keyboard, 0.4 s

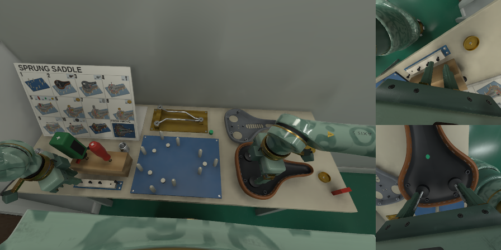R 223 523 189, -3 100 0, -1 0 -100, 95. L -382 556 159, 11 99 10, -67 0 75, 24. Base. Camera 615, 0 83 56, 100 0 0

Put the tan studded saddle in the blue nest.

R> a65 r47 w9 e1 x11
